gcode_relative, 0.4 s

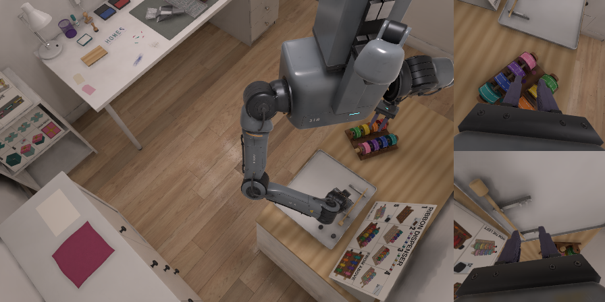R 244 100 83, -26 45 -85, -85 -53 -3, 38. L -64 333 126, 44 -39 -81, -67 -75 0, 33. Base. Camera 600 -352 1472, -44 -2 -90, 13 99 -9

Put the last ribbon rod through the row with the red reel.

T1 G91 G1 X80.5 Y-32.8 Z-9.8 A-0.6 B1.0 C5.8 S38.3
